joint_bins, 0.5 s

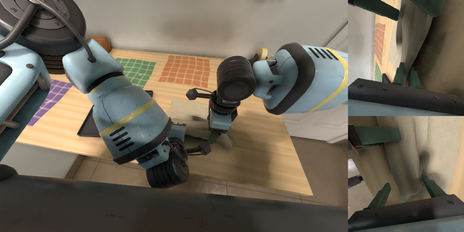R joints 126 32 -97 117 91 -85 0, 428 -102 54, 0 0 -100, 100 -9 0, 85. L joints 138 -2 -128 131 37 -90 52, 432 8 26, 81 -8 -59, -58 5 -81, 12. Torso joints 340. Base. Head 5 55. Camera 208 6 430, 57 5 -82, 9 -100 0

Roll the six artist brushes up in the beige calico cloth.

128 128 128 126 127 128 127 215 135 137 142 139 147 136 119 103 128 128 128 128 128 128
